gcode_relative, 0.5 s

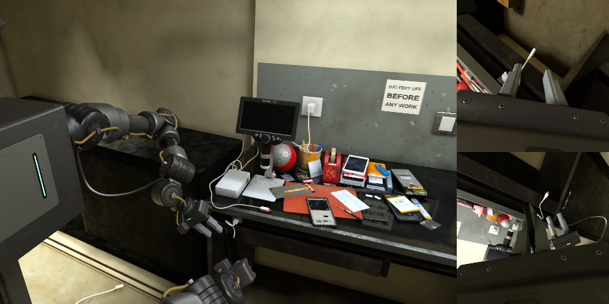R 478 295 751, -17 89 -43, -75 -40 -52, 8. L 336 471 701, 54 37 -76, -81 -1 -58, 38. Camera 712 -356 1400, -33 84 -42, 93 37 0

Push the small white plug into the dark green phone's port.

T1 G91 G1 X4.9 Y1.8 Z-4.4 A-7.5 B14.2 C-0.8 S0.0
T2 G91 G1 X25.4 Y8.1 Z-36.4 A15.6 B2.7 C-5.9 S17.7
